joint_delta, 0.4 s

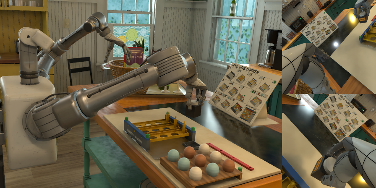R joints 113 51 -102 97 84 -51 61, 743 -80 154, 1 0 -100, 96 28 1, 43, tips 14 21 134, 27 80 135, 7 80 135, -11 46 60. L joints 68 88 -22 117 100 -90 32, 543 360 296, 0 0 -100, -94 34 0, 104, tips 9 10 133, 25 -112 135, 6 -113 135, -11 -113 131. Torso joints 570. Base. Camera -71 -1136 561, 44 86 -27, 89 -45 4

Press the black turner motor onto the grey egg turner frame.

R469567559514615534226485t505544484i497477494m499478492r500500500
